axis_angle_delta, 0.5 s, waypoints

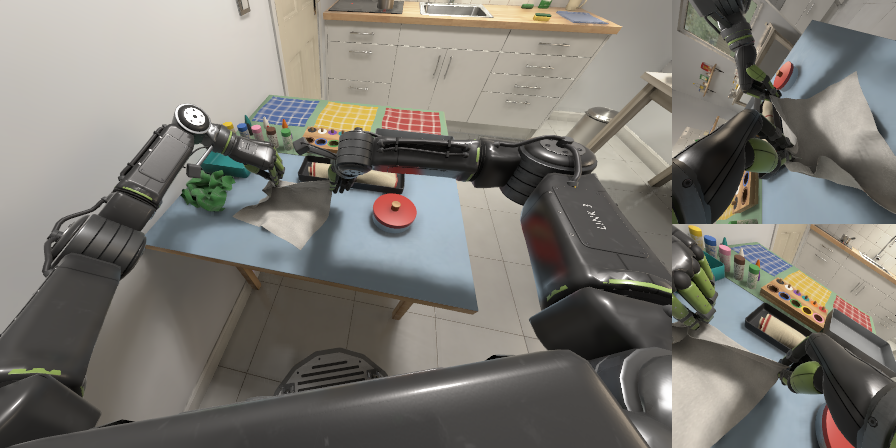R 552 -63 85, 4 21 -98, 97 -23 -1, 0, tips 15 51 122, 22 56 127, 4 44 124, -13 47 121, -27 49 109. L 606 96 90, 24 -22 -95, 28 95 -15, 0, tips 12 -43 124, 22 -52 126, 5 -52 126, -13 -47 122, -28 -49 110. Base. Camera 98 -10 517, 60 -9 -79, -14 -99 0

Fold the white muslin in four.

right position: 2.7 -1.1 -2.9; rotation: -0.70 0.44 -0.57 0.7; thumb: 0.6 3.1 -2.0; index: -0.4 -2.8 -1.3; middle: 0.1 -0.9 -0.6; ring: 0.0 0.0 0.0; little: 0.0 0.0 0.0
left position: 2.9 -1.1 -2.9; rotation: -0.30 -0.92 0.26 3.3; gripper: 0.0; thumb: 0.9 -4.0 -2.4; index: -0.4 2.7 -1.3; middle: 0.0 1.3 -0.7; ring: 0.0 0.0 0.0; little: 0.0 0.0 0.0
